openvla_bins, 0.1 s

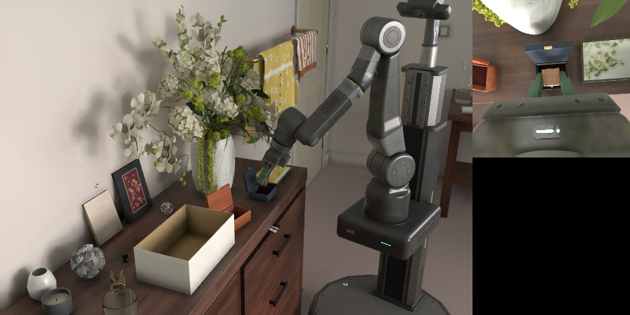R 90 66 1624, -37 78 50, 41 -34 84, 33. Camera 731, -2 -93 -37

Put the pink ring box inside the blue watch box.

128 128 128 128 128 128 67
